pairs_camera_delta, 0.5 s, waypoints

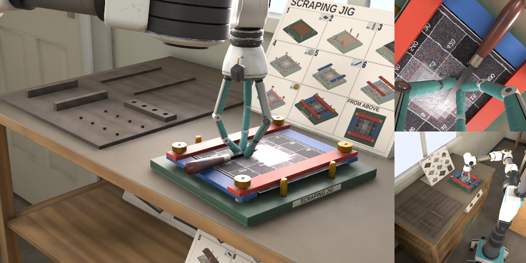R 84 35 1189, -2 94 34, -72 -24 65, 6, tips 0 -13 199, 2 6 199, -7 5 198. Base. Camera 508, 0 -93 -36

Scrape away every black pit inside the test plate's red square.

position x=-13 y=+1 z=+10 rotation rx=+0.0 ry=-8.4 rz=-2.7 grip=-6 thumb thumb_x=+0 thumb_y=+7 thumb_z=-2 index index_x=-4 index_y=-7 index_z=-3 middle middle_x=+5 middle_y=-3 middle_z=-2 | base forward=+0 left=-1 turn_left=+0.1
